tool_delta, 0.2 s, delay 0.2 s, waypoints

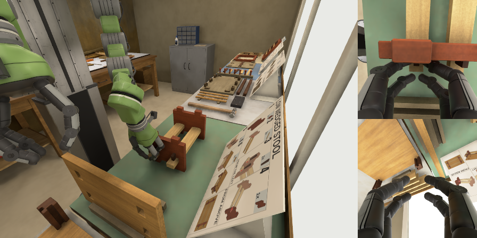R -210 161 194, 27 92 -29, 83 -7 55, 26, tips 19 -21 147, 18 21 147, -18 21 146, -18 -20 147. L -118 409 434, 10 97 21, 89 1 -46, 14, tips 18 14 146, 18 -16 146, -18 -11 145, -18 10 146. Base. Camera 485, -2 52 85, 100 4 0

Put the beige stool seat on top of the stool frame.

R500500500500500500501t500500500i500501500m500500500r500500500 L506495446500501500510t500507501i500496500m500492501r500509501 B499501500
